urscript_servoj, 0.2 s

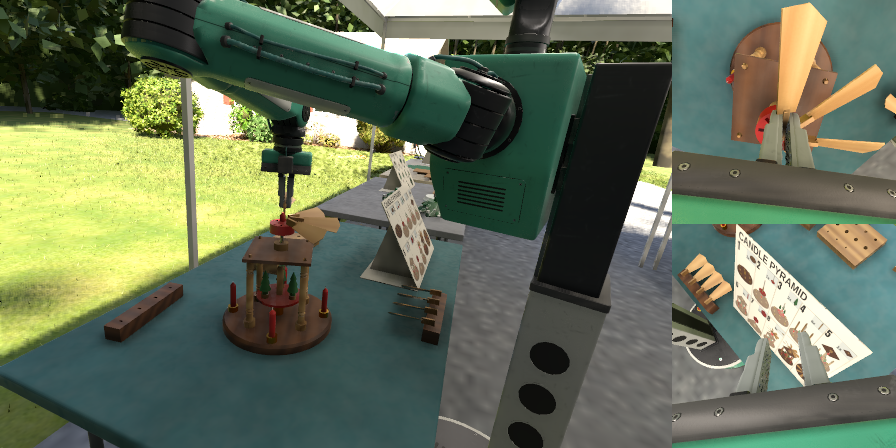R joints 108 109 -92 117 125 -87 -60, 362 -486 427, 20 59 -78, 95 -32 1, 28. L joints 107 50 -113 125 93 -76 21, 465 204 301, 1 0 -100, -79 -61 -1, 5. Torso joints 704. Base. Camera -106 807 515, 55 -78 -30, -80 -59 8
servoj([1.8835, 1.9099, -1.6057, 2.0347, 2.1874, -1.5157, -1.0479]) # right
rq_move(189) # right
servoj([1.8722, 0.8651, -1.9666, 2.1781, 1.6288, -1.3213, 0.3578]) # left
rq_move(244) # left
set_torso([0.704])
set_base([0.000, 0.000, 0.0000])

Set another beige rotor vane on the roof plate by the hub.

servoj([1.8604, 0.8635, -1.9705, 2.1704, 1.6270, -1.3180, 0.3428]) # left
rq_move(255) # left
set_base([0.000, 0.000, -0.0001])
